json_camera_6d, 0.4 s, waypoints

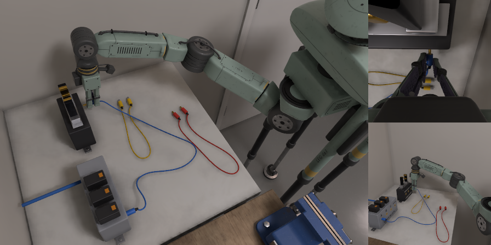R -325 -78 1015, -16 61 78, -47 -74 48, 14. Base. Camera 877, 7 -58 -81
{"arm": {"position": [-0.325, -0.078, 1.015], "rotation": [-0.868, 0.290, -0.402, -0.470, -0.740, 0.481], "gripper": 0.014}, "base": [0.000, 0.000, 0.000]}

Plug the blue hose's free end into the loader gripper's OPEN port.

{"arm": {"position": [-0.334, -0.073, 1.014], "rotation": [-0.873, 0.283, -0.398, -0.462, -0.739, 0.489], "gripper": 0.001}, "base": [0.000, 0.000, 0.000]}
